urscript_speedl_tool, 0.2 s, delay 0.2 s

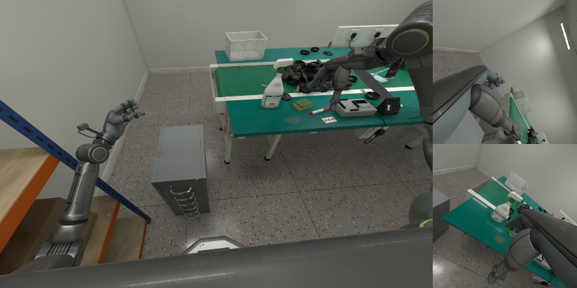R 372 309 475, 0 100 0, -9 0 100, 114, tips 18 -13 147, 25 124 148, 5 125 149, -15 125 145, -33 123 122. L -351 419 550, 77 -13 63, 61 -13 -78, 114, tips 18 13 147, 25 -124 148, 5 -124 149, -15 -125 145, -33 -123 122. Camera 583, 0 77 63, 100 0 0

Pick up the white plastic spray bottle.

speedl(in_tool([0.000, 0.076, -0.020, -0.05, 0.08, 0.00]), a=5) # right
rq_move(14) # right
set_thumb([0.000, 0.035, 0.005]) # right
set_index([0.000, -0.035, 0.005]) # right
set_middle([0.000, -0.035, 0.000]) # right
set_ring([0.000, -0.035, 0.000]) # right
set_little([0.000, -0.025, 0.015]) # right
speedl(in_tool([0.000, 0.000, -0.001, 0.00, 0.00, 0.00]), a=5) # left
rq_move(0) # left
set_thumb([0.000, 0.000, 0.000]) # left
set_index([0.000, 0.000, 0.000]) # left
set_middle([0.000, 0.000, 0.000]) # left
set_ring([0.000, 0.000, 0.000]) # left
set_little([0.000, 0.000, 0.000]) # left
